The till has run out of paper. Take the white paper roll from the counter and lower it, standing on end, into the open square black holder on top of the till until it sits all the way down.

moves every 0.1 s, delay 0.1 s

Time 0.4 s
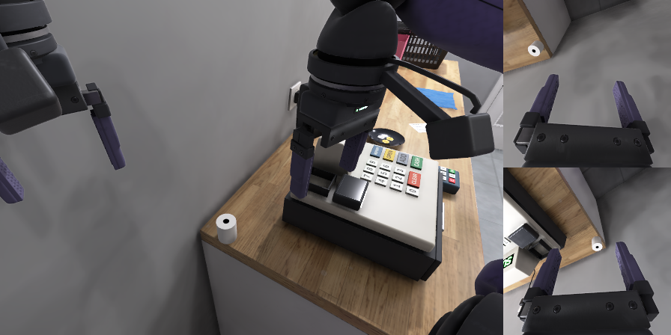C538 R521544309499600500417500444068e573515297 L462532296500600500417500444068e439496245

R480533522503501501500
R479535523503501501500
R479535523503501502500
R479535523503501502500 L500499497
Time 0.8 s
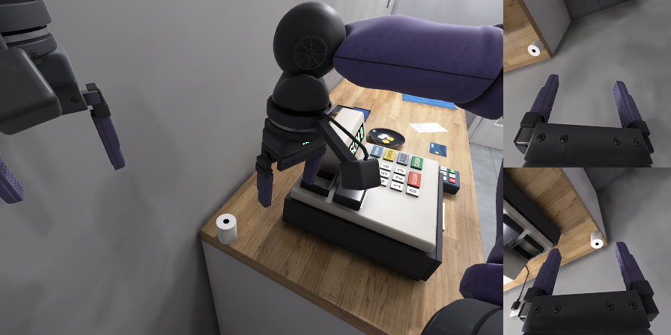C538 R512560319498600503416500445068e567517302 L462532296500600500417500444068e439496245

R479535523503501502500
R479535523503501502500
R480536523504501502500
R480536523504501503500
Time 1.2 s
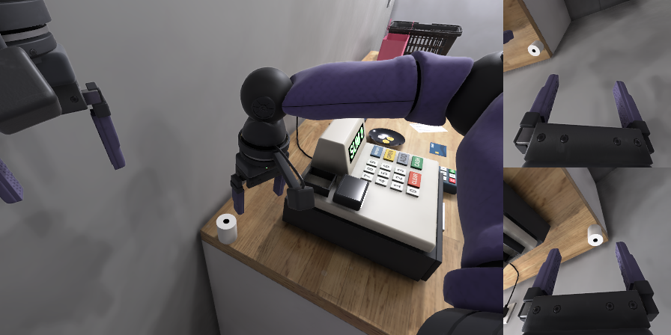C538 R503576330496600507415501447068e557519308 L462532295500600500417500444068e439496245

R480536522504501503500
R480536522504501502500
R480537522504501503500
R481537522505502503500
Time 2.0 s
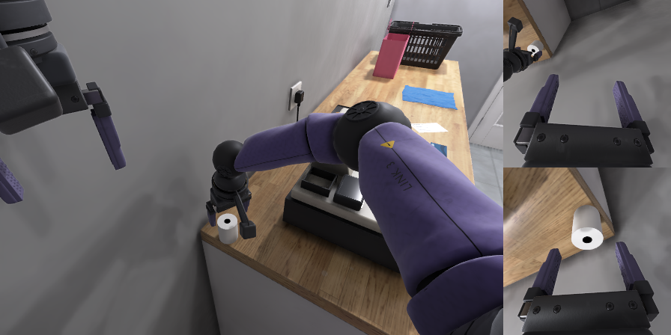C538 R488608349490598519413500450068e536535314 L462532295500600500417500443068e440495244

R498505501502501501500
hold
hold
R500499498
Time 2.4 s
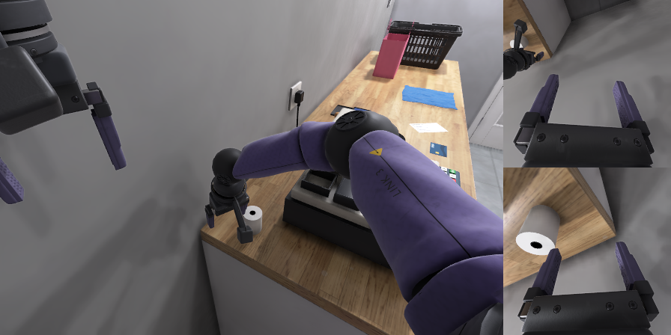C538 R487610350489597520413500451068e535536314 L462532295500600500417500444068e439495244

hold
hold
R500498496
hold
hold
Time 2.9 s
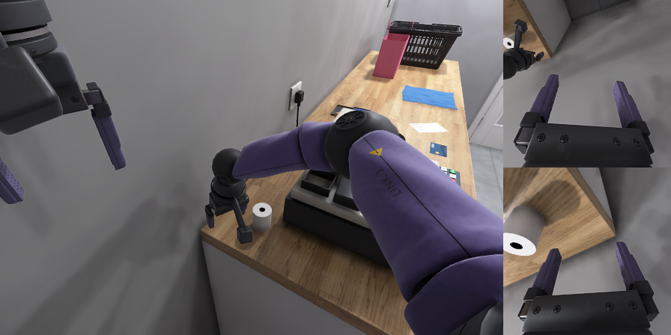C538 R487610350489597520413500451068e535536314 L462532295500600500417500444068e439495244

hold
R505499500500499500500
R510499502499498500500
R519499506499498499500
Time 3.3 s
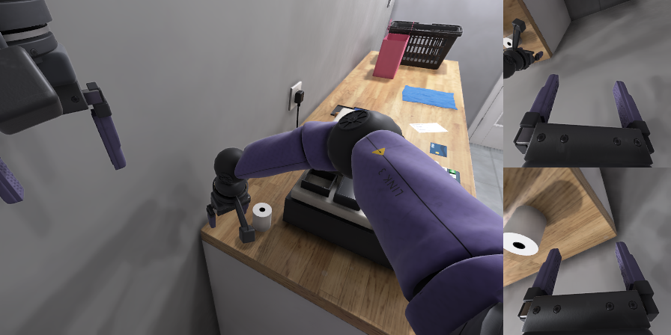C538 R490610351489597519414500450068e537536314 L462532295500600500417500444068e440495244

R528499510499497499500
R532498513499497499500
R532499513499497499500e511501498
R528505511
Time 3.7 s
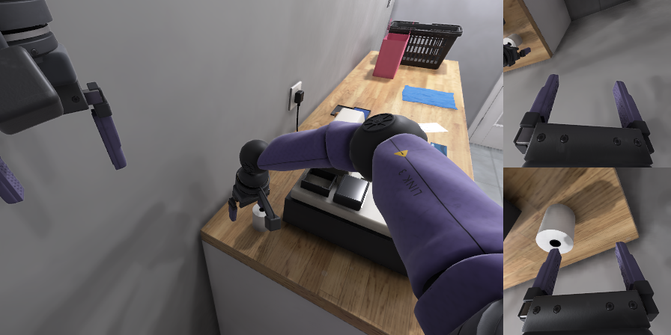C538 R503610357489598517416500446068e544537313 L462532295500600500417500444068e439495244

R522511509500499500500
R512516505
R503518502500500499500
R499513499
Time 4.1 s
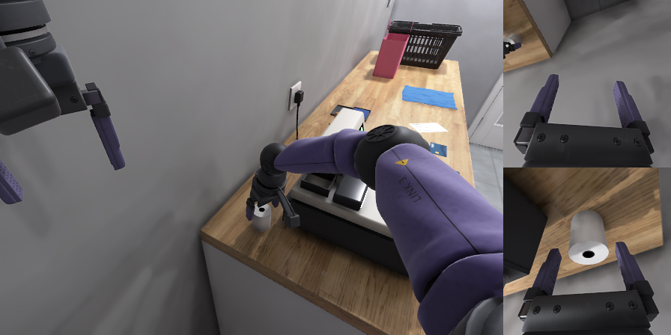C538 R509617361489598516417500445068e543542313 L462532295500600500417500444068e439496244

R498506498
hold
hold
hold
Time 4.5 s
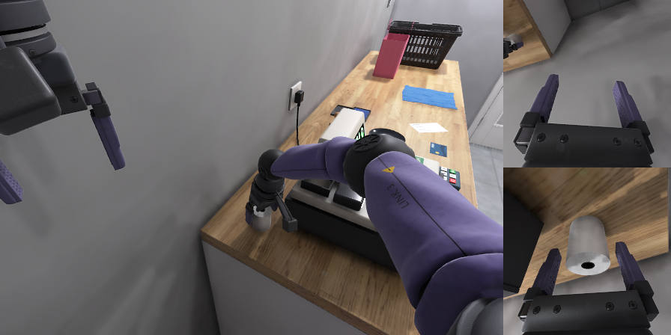C538 R508619361490598516417500445068e542544313 L462532295500600500417500444068e439495244

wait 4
R500498497
hold
hold
R500498497500500500475
hold
hold
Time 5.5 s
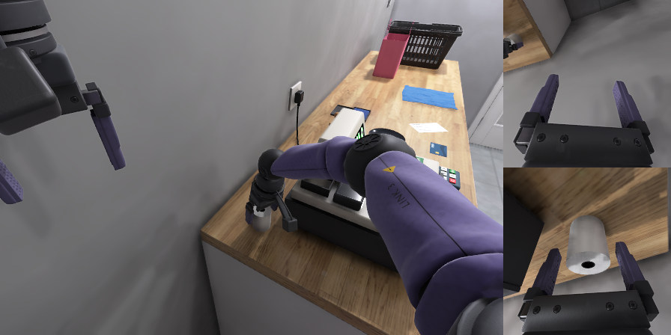C538 R508619361490598516417500445061e542543313 L462532295500600500417500444068e439495244

hold
hold
hold
R500499497500500500493
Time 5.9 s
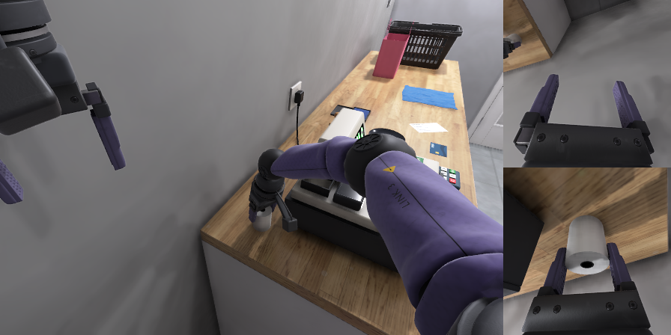C538 R508619361489598516417500445048e542543313 L462532295500600500417500444068e439495244

R500499497500500500504
hold
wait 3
R501493498
R501484499
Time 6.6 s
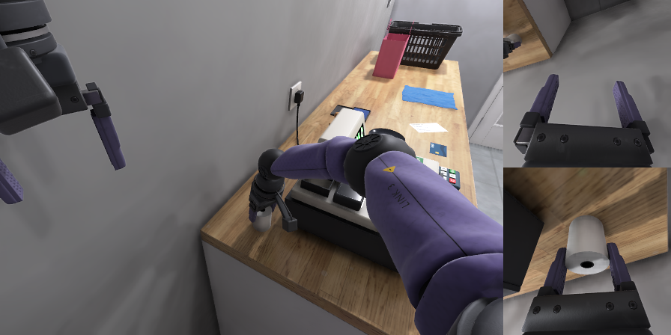C538 R509618361489598516417500445048e543543313 L462532295500600500417500444068e439495244

R501471501
R502459505
R505455507
R508455508
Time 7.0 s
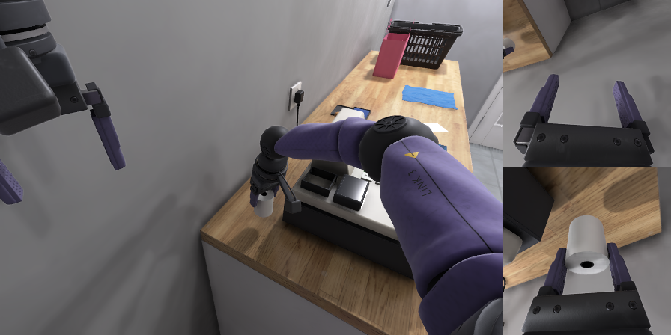C538 R510602364489598516417500445048e547536313 L462532295500600500417500444068e439495244

R512455507500501500500e504482500
R517457506e505482497
R524461503501501500500
R530467500501502500500
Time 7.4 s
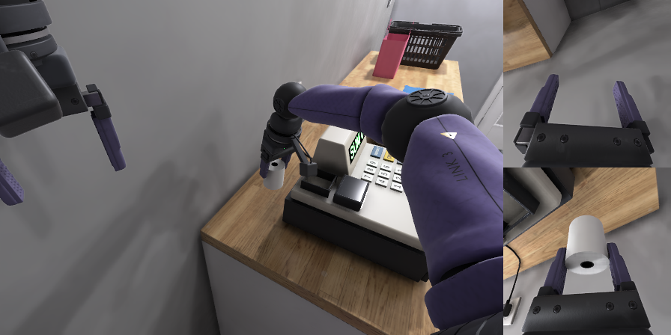C538 R518583367489598516416500446048e552528311 L462532295500600500417500444068e439496244

R538477497500502499500
R542487496500502499500
R541496495500502500500
R536503495500502500500
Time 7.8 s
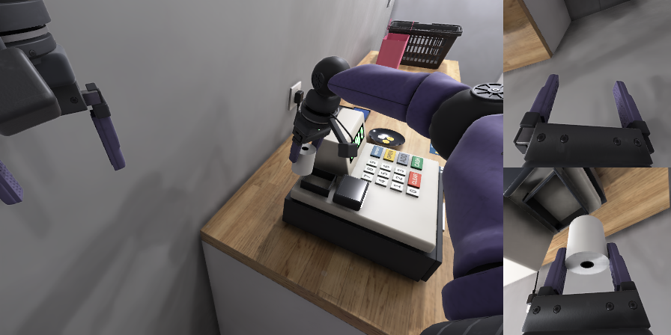C538 R535577367489598517414500448048e563527307 L462532295500600500417500444068e439496244

R524504495
R512502496
R504500497
hold
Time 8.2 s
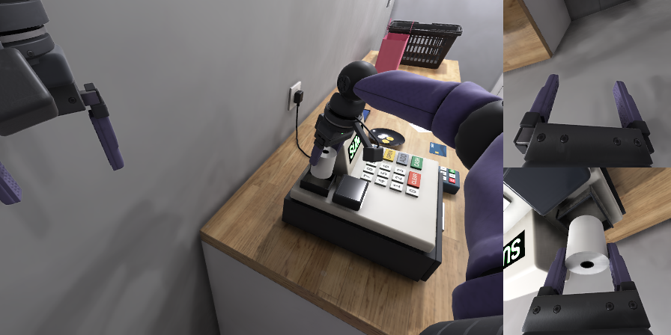C538 R542579366490598517414500449048e566529305 L462532295500600500417500444068e438496244

hold
hold
R499502498
R499506499
R499512499
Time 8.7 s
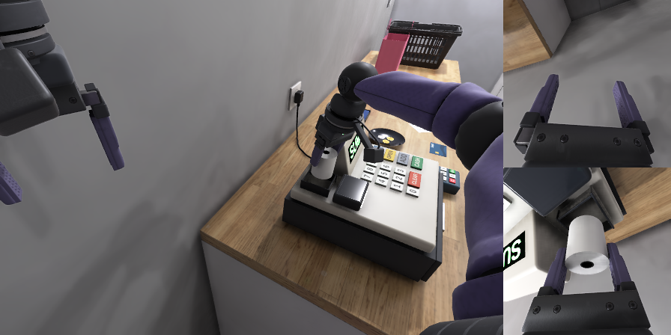C538 R542580367490598517414500449048e566529305 L462532295500600500417500444068e439496244

R499518498
R499518498
R500514497
R500508497
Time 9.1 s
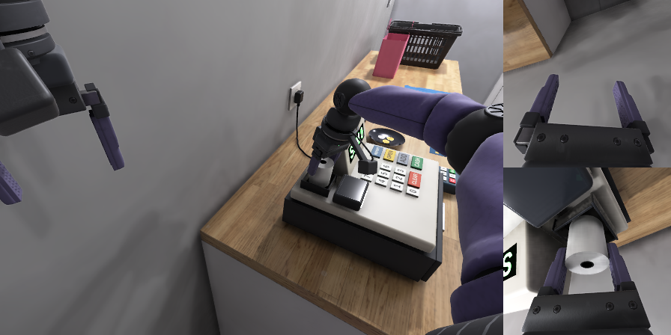C538 R542588367490598517414500449048e565532306 L462532295500600500417500444068e439496244

hold
R499500497
hold
hold
R500501498500500500512
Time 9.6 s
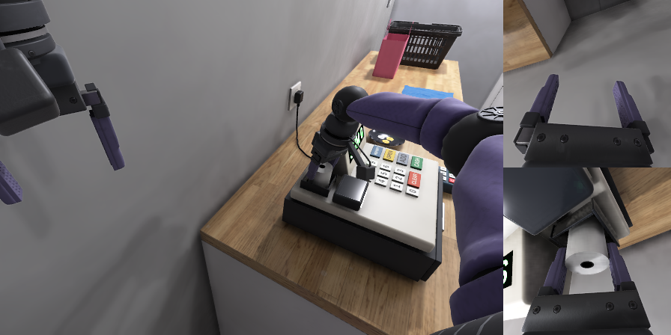C538 R542589367490598517414500449048e565532306 L462532295500600500417500444068e439496245

hold
hold
hold
R500497497
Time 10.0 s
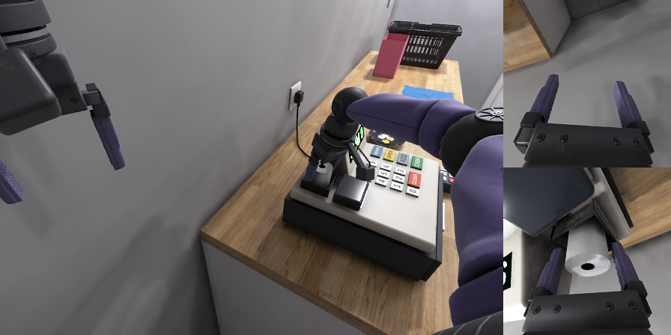C538 R542590367490598516414500449060e565532306 L462532295500600500417500444068e439496244

R500492496
R500486495500500500509
R500474495e499490499
R501464495e500486498
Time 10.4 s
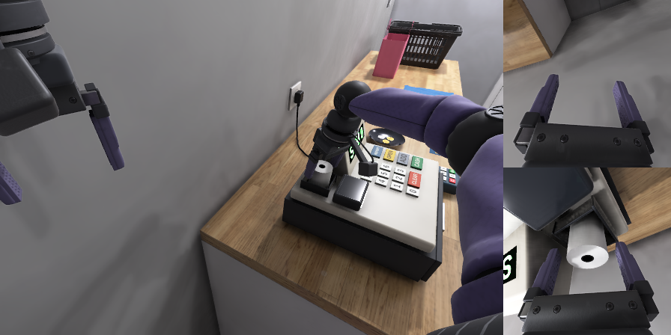C538 R542583367490598516414500449068e566530305 L462532295500600500417500444068e439496244

R502462494
R502466494
R500477496
R499488497
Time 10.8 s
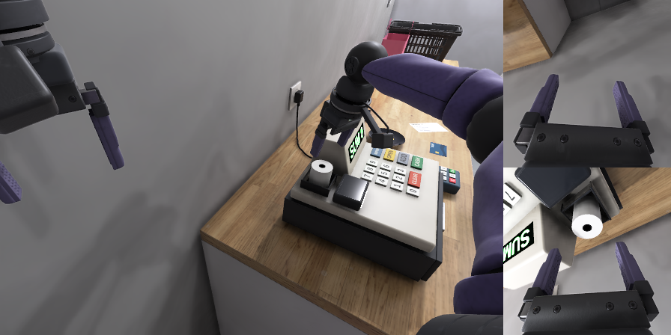C538 R543569365490598517414500449068e567526304 L462532295500600500417500444068e439496244

R500495497
R500498497
hold
hold
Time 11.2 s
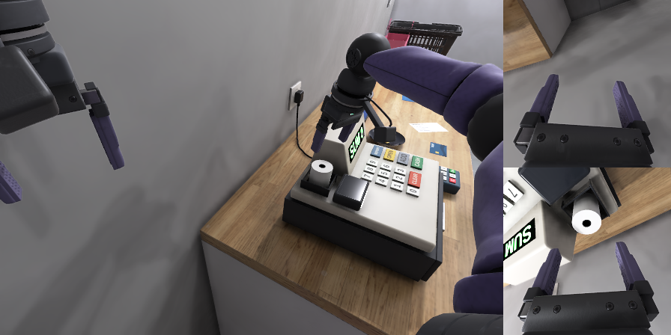C538 R543568365490598516414500449068e567525304 L462532295500600500417500444068e439496244

hold
hold
hold
hold
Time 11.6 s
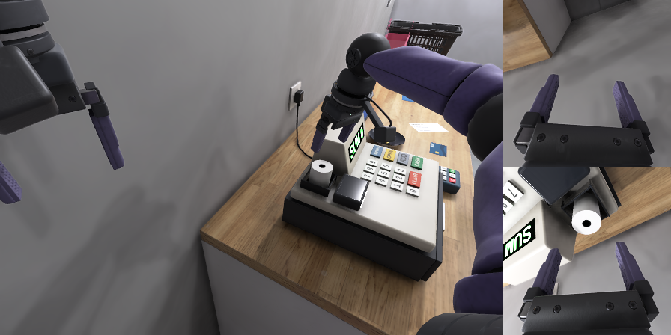C538 R543568365490598516414500449068e567525304 L462532295500600500417500444068e439496244

hold
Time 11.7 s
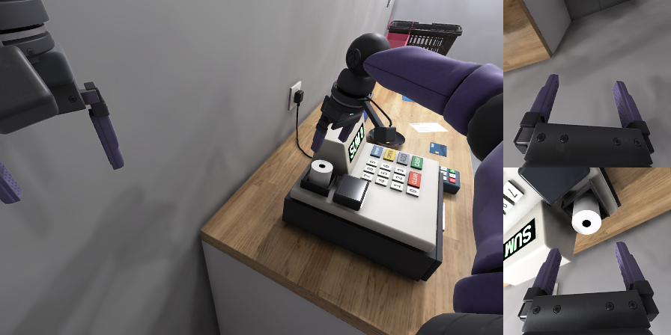C538 R543568365490598516414500449068e567525304 L462532295500600500417500444068e439496244

hold
hold
hold
hold
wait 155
done
